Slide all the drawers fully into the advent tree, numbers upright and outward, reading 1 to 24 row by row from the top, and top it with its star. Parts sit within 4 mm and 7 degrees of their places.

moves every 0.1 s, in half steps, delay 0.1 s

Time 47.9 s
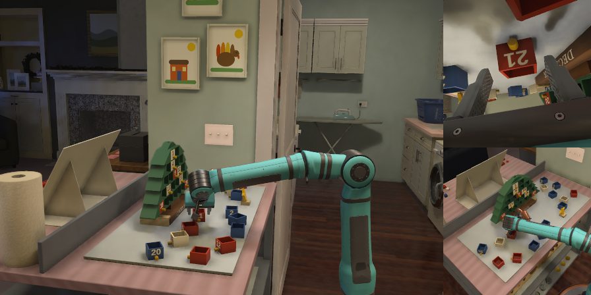C511 R481647660495571571400501492061

R500526525
R503514516
hold
hold
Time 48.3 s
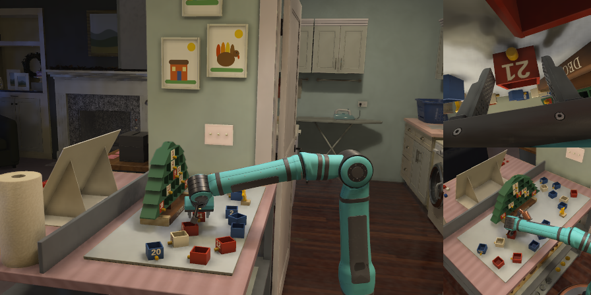C511 R480651664495571571400501493059

hold
R502498501500500500485
hold
hold
hold
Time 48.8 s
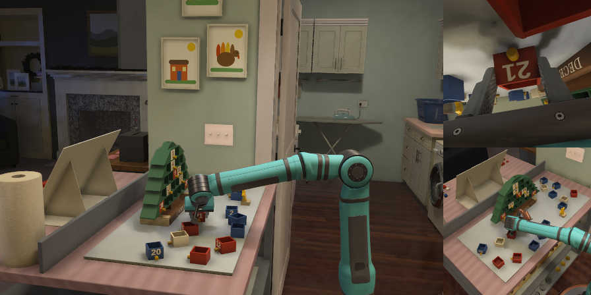C511 R480651664495571571400501493050

hold
R502498501499500502493
R502498501499500502504
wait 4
R502486501500494500500
R501474504500486500500
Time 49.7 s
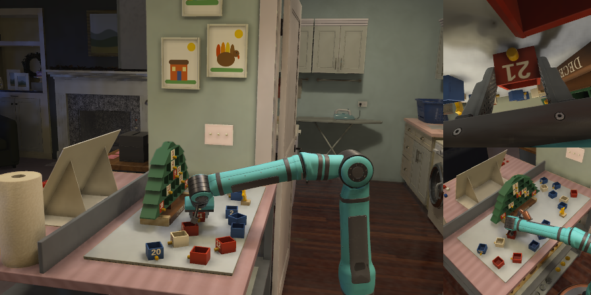C511 R480651664495571571400500493050

R497458514500470500500
R494452528500452500500
R488454545500428500500
R486458556499412502500
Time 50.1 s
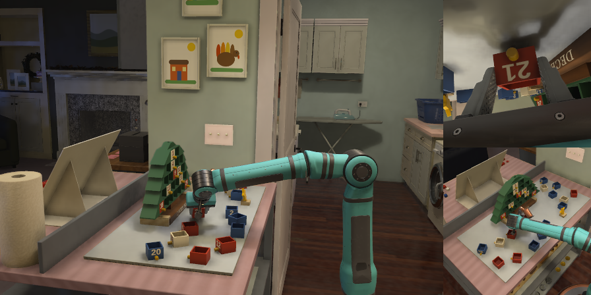C511 R479645666483571568403501475050

R485466559499410502500
R487474557500414503500
R487478553500422503500
R486482549501428502500
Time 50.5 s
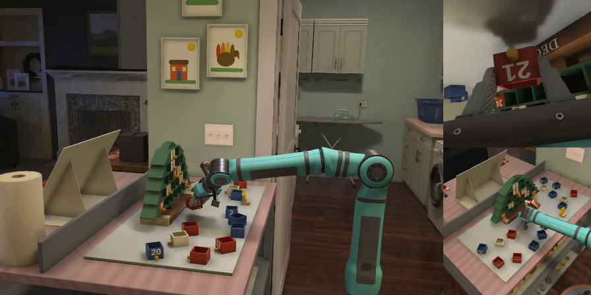C511 R476640676452572551428501431050

R487482546501434502500
R484484544501438502500
R482484542501444504500
R478484540501448504500
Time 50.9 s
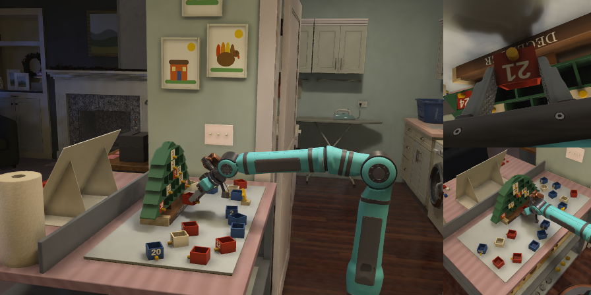C511 R474638683437572529459500409050

R478488529500462502500
R481492517500476502500
R488496506
hold
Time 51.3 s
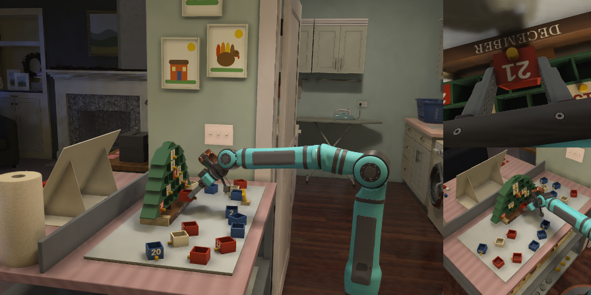C511 R470636688431571515479500402050

hold
hold
R492498502
R482498503500500498500
R474498505
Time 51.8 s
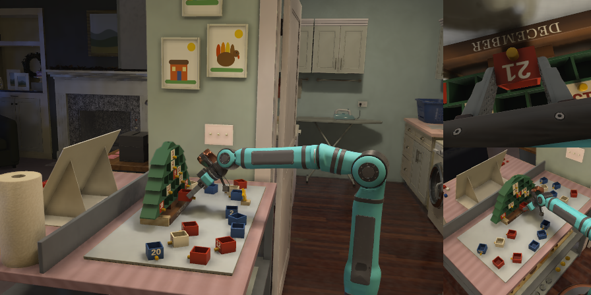C511 R469636688431571514479500402050

R476498503
R478496503
R480496503
R472496505
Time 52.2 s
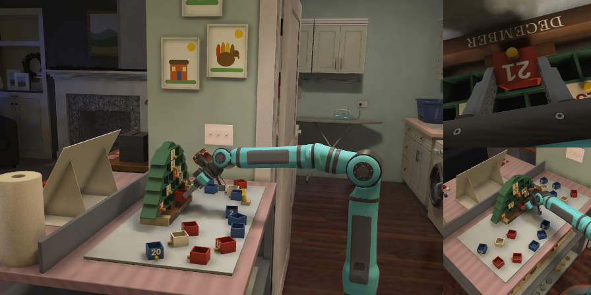C511 R465636689432571514479500402050

R464498507
R462496506
R464498507
R478498503
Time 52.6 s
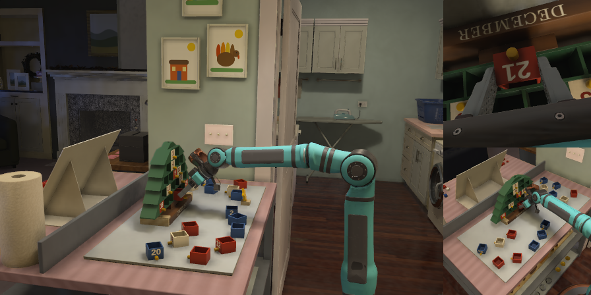C511 R458636690432572514479500402050

hold
hold
hold
R502498500
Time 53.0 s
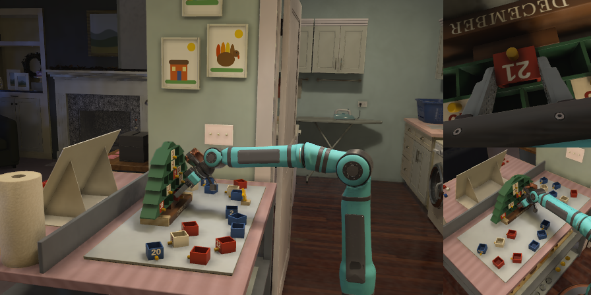C511 R456636691431571514479500402050

hold
R502498500500500500510
R502498500500500500508
hold
hold
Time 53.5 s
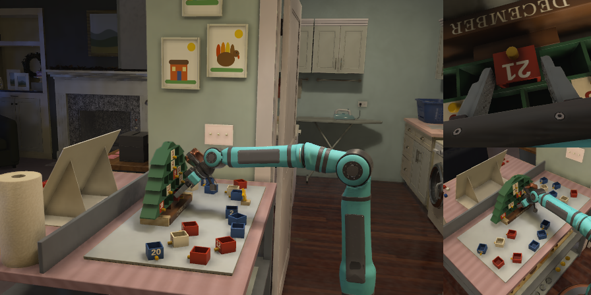C511 R456636691431571514479500402058

R510498496
R528500493
R538500492
R534498491
R522498495
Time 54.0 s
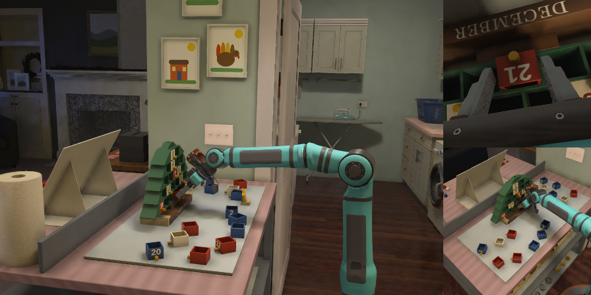C511 R460637690431571514479500402058

hold
R502498498500500500463
R498498498
R490498500
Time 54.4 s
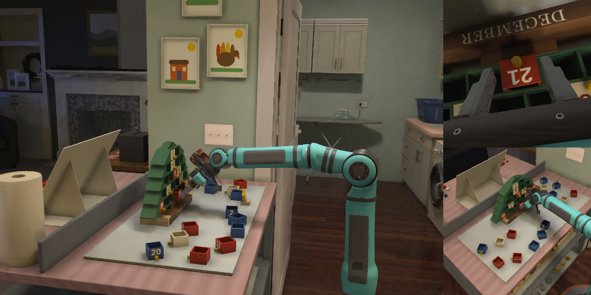C511 R462637690431571514479500402035

R480498503
R472498507
R470498507
R476498505
